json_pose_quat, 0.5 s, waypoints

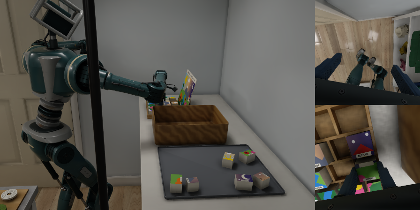R 508 -279 52, 0 0 -100, -71 -70 0, 41. L 379 263 191, 0 0 -100, 42 -91 0, 110. Base. Camera -613 -1199 630, 72 60 -35, 65 -76 1
{"right": {"position": [0.508, -0.279, 0.052], "rotation": [0.002, 0.922, -0.388, 0.002], "gripper": 0.041}, "left": {"position": [0.379, 0.263, 0.191], "rotation": [0.002, 0.976, 0.216, -0.002], "gripper": 0.110}, "base": [0.000, 0.000, 0.000]}

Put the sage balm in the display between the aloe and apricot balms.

{"right": {"position": [0.508, -0.279, 0.050], "rotation": [0.001, 0.922, -0.388, 0.002], "gripper": 0.056}}
